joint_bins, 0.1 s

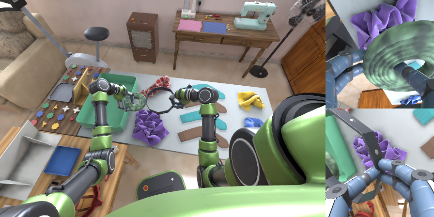R joints 16 -6 129 52 -84 127, 488 -203 1103, 30 23 -92, -60 -71 -37, 0, tips 0 -7 145, 12 7 146, -12 7 146. L joints -7 22 87 37 -84 151, 592 57 1038, -21 -23 -95, 68 -73 2, 37, tips 0 27 145, 12 -27 146, -12 -28 146. Torso joints 767. Base. Camera 99 -19 1757, 49 -14 -86, -28 -96 0

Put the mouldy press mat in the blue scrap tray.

128 128 128 128 128 128 0 128 128 128 128 128 128 128 128 128 131 125 132 127 127 130 45 128 128 128 128 128 128 128 128 128 128 128 128 128
